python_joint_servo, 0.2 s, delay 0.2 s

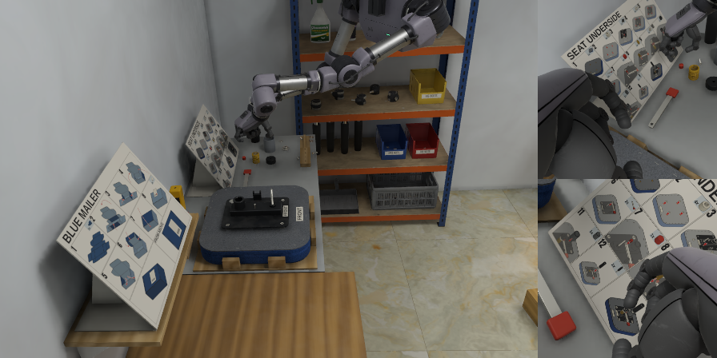R joints 13 9 73 11 -49 -4, 556 -344 148, 0 0 -100, 100 0 0, 18, tips 16 23 109, 23 69 109, 5 43 74, -11 40 66, -27 38 59. L joints 58 -13 37 27 -88 -45, 626 22 339, -33 -5 -94, -44 89 10, 20, tips 16 -22 108, 23 -71 110, 5 -43 74, -11 -40 66, -27 -38 60. Torso joints 647. Base. Camera 1266 1500 1143, -34 -78 -52, -89 44 -7
right.servo_j([0.234, 0.157, 1.266, 0.193, -0.858, -0.063])
right.gripper.move(0.018)
right.move_thumb(0.016, 0.023, 0.109)
right.move_index(0.023, 0.069, 0.109)
right.move_middle(0.005, 0.043, 0.074)
right.move_ring(-0.011, 0.040, 0.066)
right.move_little(-0.027, 0.038, 0.059)
left.servo_j([1.011, -0.234, 0.639, 0.478, -1.535, -0.789])
left.gripper.move(0.020)
left.move_thumb(0.016, -0.022, 0.108)
left.move_index(0.023, -0.071, 0.110)
left.move_middle(0.005, -0.043, 0.074)
left.move_ring(-0.011, -0.040, 0.066)
left.move_little(-0.027, -0.038, 0.060)
torso.move(0.647)
base.move(0.000, 0.000, 0.000)

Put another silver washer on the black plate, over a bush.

right.servo_j([0.234, 0.156, 1.265, 0.188, -0.858, -0.062])
right.move_index(0.023, 0.070, 0.109)
right.move_little(-0.027, 0.038, 0.060)
left.servo_j([1.007, -0.234, 0.647, 0.479, -1.536, -0.788])
left.move_index(0.023, -0.070, 0.109)
left.move_middle(0.005, -0.043, 0.075)
left.move_little(-0.027, -0.037, 0.059)
base.move(-0.047, 0.008, -0.185)
